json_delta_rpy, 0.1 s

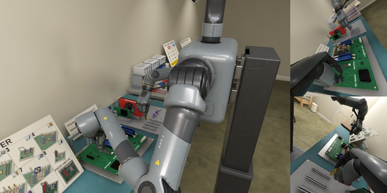R 390 -208 98, -2 0 -100, 12 99 0, 1, tips 16 34 123, 25 59 124, 6 45 64, -14 43 56. L 432 171 117, 0 0 -100, -46 89 0, 0, tips 17 -36 124, 24 -56 125, 6 -44 75, -13 -40 67. Base. Camera -33 741 702, 37 -83 -43, -91 -41 0

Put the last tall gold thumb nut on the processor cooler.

{"right": {"position": {"x": 4.4, "y": 18.7, "z": 3.1}, "rotation": {"roll": 0.1, "pitch": 0.0, "yaw": 5.6}, "grip": 0.00}}
